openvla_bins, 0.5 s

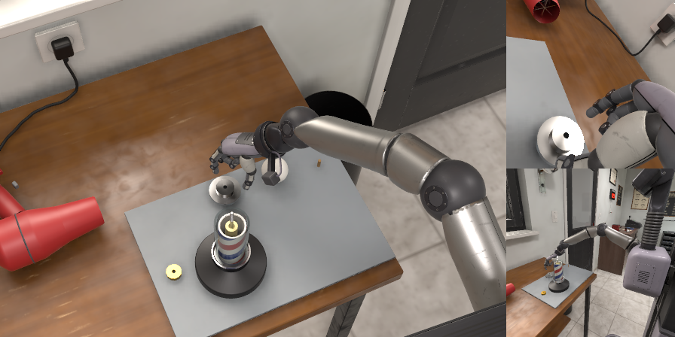R -40 15 1475, -16 67 73, -87 -44 21, 33, tips 13 8 105, 13 70 105, 5 37 63, -8 34 56. Base. Camera 1367, 3 -49 -87

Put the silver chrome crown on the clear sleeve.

124 132 134 128 129 130 106 128 128 128 128 128 128 128 128 128 128 128 128 128 128 128
